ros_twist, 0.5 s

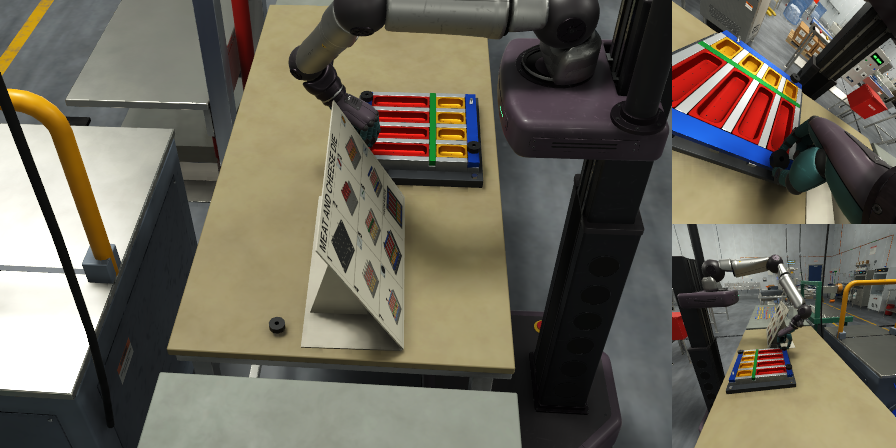R 428 -165 921, 0 0 -100, -99 16 0, 12, tips 14 28 124, 16 66 125, 7 44 70, -10 40 62, -21 39 56. Base. Camera 324 1269 2058, 9 -71 -70, -100 -9 -3

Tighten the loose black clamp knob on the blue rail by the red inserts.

twist: {linear: {x: -0.001, y: -0.002, z: 0.000}, angular: {x: 0.01, y: -0.01, z: -1.40}}
gripper: {position: 0.000}
thumb: {thumb_x: 0.003, thumb_y: 0.000, thumb_z: 0.000}
index: {index_x: 0.000, index_y: 0.000, index_z: 0.000}
middle: {middle_x: 0.000, middle_y: 0.000, middle_z: -0.008}
ring: {ring_x: 0.000, ring_y: 0.002, ring_z: -0.007}
little: {little_x: -0.001, little_y: 0.001, little_z: -0.005}
cmd_vel: {linear: {x: 0.000, y: 0.000}, angular: {z: 0.000}}
